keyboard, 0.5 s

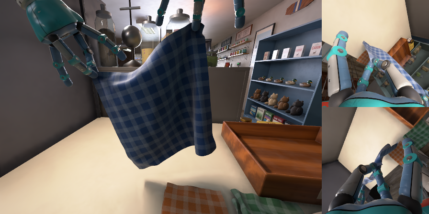R 69 -86 284, 2 92 38, -31 37 -88, 0, tips 0 -5 124, 76 0 122, 0 3 126, -76 0 122. L -152 5 297, 41 87 29, 0 -32 95, 0, tips 0 -1 123, 76 0 122, 0 -8 126, -75 0 122. Base. Head 9 17. Camera 317, 0 30 96, 100 0 0

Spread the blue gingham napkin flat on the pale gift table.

R> d10 f40 s3 k1 q4 l3 L> a5 r12 w9 i2 j12
